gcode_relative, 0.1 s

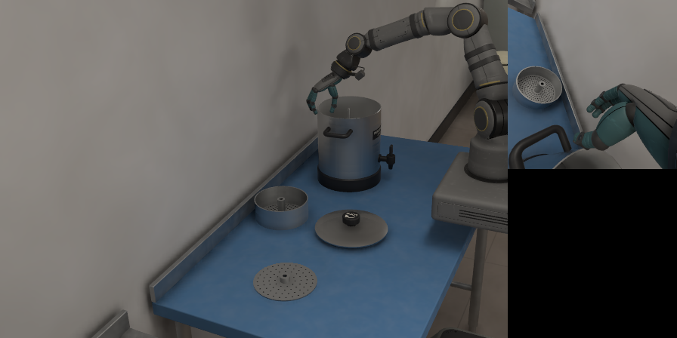R 563 -24 284, 1 0 -100, 86 51 1, 37, tips 13 15 105, 17 64 105, 4 64 105. Base. Camera -183 1693 1005, 45 -78 -44, -88 -48 -6

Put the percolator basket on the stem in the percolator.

G91 G1 X6.4 Y17.9 Z-12.9 A-0.1 B0.1 C-0.5 S37.1
